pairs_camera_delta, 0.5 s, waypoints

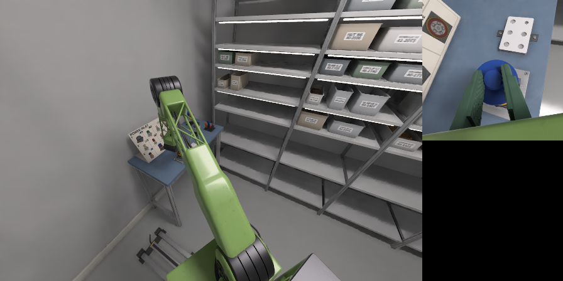R -270 55 1260, 5 9 99, 100 4 -6, 26. Base. Camera 939, 0 -79 -61

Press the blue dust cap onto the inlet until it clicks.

position x=+1 y=+10 z=+7 rotation rx=+0.1 ry=+0.0 rz=+0.0 grip=-24 | base forward=+0 left=+0 turn_left=+0.0
